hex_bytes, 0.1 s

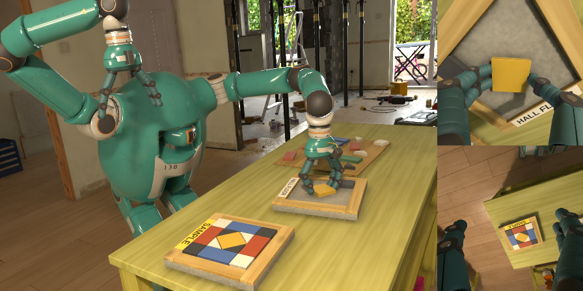R -231 142 895, 0 100 0, 77 0 64, 126, tips 0 -75 146, 12 74 147, -12 74 147. L 243 430 954, 0 100 -1, -95 0 -32, 50, tips 0 34 145, 12 -33 147, -12 -33 147. Base. Camera 468, -3 28 96, 99 10 0

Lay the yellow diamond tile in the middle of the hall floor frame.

800800800800800800000800800800800800800800800800800800800800800800B90800800800800800800800800800800800800
